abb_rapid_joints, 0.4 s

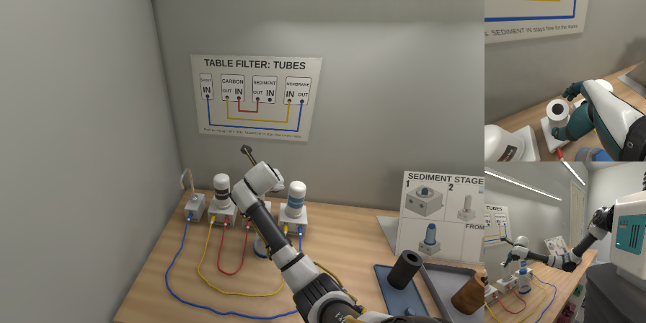R joints 22 25 91 -13 -82 97, 548 -486 200, 55 0 -84, 0 -100 0, 68, tips 15 5 124, 24 88 125, 6 88 126, -10 40 63, -21 39 57. Torso joints 422. Base. Head -36 33. Camera 67 -57 725, 68 -49 -55, -58 -81 0
MoveAbsJ [22.5,24.6,91.1,-13.0,-82.3,96.6], vmax, fine, tool0;
g_MoveTo 67.8;
Set_thumb [15.4,4.9,124.0];
Set_index [23.6,87.6,125.4];
Set_middle [6.2,87.9,125.5];
Set_ring [-10.1,40.3,63.0];
Set_little [-21.5,38.6,56.6];
Set_torso [422.2];
Set_base [0.0,0.0,0.0];
Set_head [-35.6,33.0];

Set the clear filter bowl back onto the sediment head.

MoveAbsJ [18.2,31.6,105.4,-0.2,-94.9,82.6], vmax, fine, tool0;
g_MoveTo 66.1;
Set_thumb [14.6,5.6,124.2];
Set_index [23.6,88.0,125.3];
Set_middle [6.2,87.5,125.5];
Set_ring [-10.1,40.3,65.0];
Set_little [-21.0,38.8,58.2];
Set_base [-0.1,0.1,0.0];
